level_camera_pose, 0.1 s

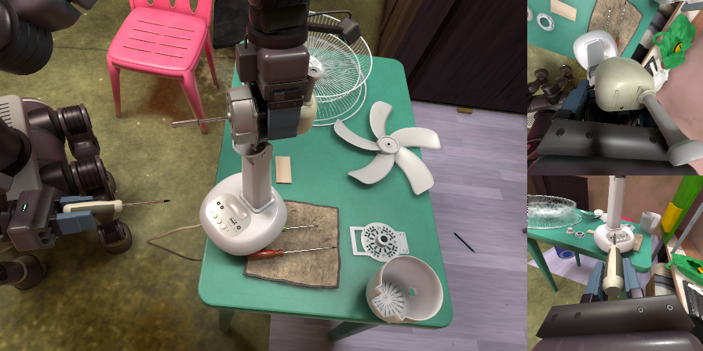R -252 575 248, 97 9 22, 23 -32 -92, 25. L 51 355 316, 9 97 -24, 19 -25 -95, 75. Camera 1447, 9 86 51, 99 -10 0
R437644312597509522523468408025 L513589329509597476519475405075

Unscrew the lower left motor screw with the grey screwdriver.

R433642314597509522521510403000 L508588324509597475522474406065
